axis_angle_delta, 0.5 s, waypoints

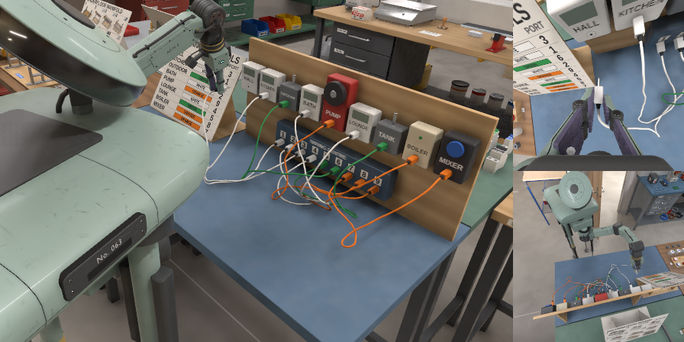R 817 164 1084, 39 10 -92, -45 -85 -28, 14. Base. Camera -258 -466 1558, 78 35 -52, 44 -90 5

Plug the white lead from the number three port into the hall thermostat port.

position: 6.7 -2.3 -1.6; rotation: 0.01 0.28 0.96 8.8; gripper: 0.0
base: 0.0 0.0 0.0
